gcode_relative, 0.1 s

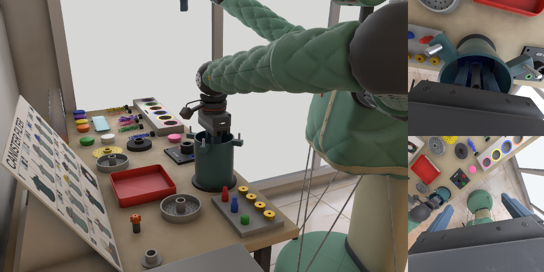R 609 -123 458, 0 0 -100, -9 -100 0, 110. L 558 201 86, 0 0 -100, 26 -96 0, 31. Base. Camera 674 1056 481, -10 -92 -37, -99 11 -1

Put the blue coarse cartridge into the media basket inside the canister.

T2 G91 G1 X0.0 Y-0.1 Z-2.7 A0.0 B0.0 C0.0 S25.9
